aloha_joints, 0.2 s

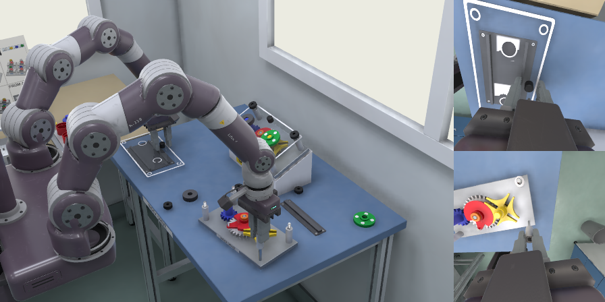R joints 13 22 31 91 0 35 -23, 447 -278 99, 1 0 -100, 17 -99 1, 16. L joints 20 38 30 80 0 32 69, 470 336 29, 0 0 -100, 100 -1 0, 34. Torso joints 665. Base. Camera -114 -1152 998, 41 74 -54, 86 -51 -4
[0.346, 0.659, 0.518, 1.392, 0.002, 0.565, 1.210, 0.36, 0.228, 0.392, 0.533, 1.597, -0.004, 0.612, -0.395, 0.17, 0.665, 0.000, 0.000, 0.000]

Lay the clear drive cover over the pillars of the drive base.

[0.347, 0.659, 0.518, 1.392, 0.002, 0.564, 1.209, 0.36, 0.228, 0.426, 0.554, 1.586, -0.004, 0.565, -0.395, 0.00, 0.665, 0.000, 0.000, 0.000]
